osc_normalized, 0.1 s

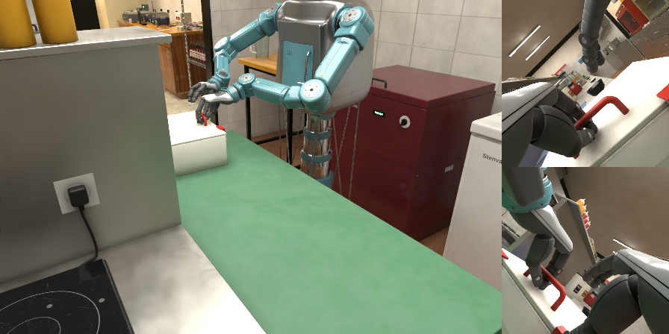R 530 -93 163, 63 41 -66, 55 36 75, 86, tips 17 -6 124, 22 96 126, 4 96 126. L 559 0 132, 51 -4 -86, -85 8 -51, 0, tips 15 -50 120, 22 -56 126, 4 -52 123. Base. Camera 1095 1280 601, -45 -78 -44, -86 51 -3

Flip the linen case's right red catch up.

[0.009, 0.002, 0.001, 0.000, 0.000, 0.000, -0.49, -0.001, 0.008, 0.001, 0.000, 0.000, 0.000, 0.000, 0.000, 0.000, 0.000, 0.000, 0.000, 0.000, 0.000, 0.000, 1.00, 0.000, 0.000, 0.000, 0.000, 0.000, 0.000, 0.000, 0.000, 0.000, 0.000, 0.000, 0.000]
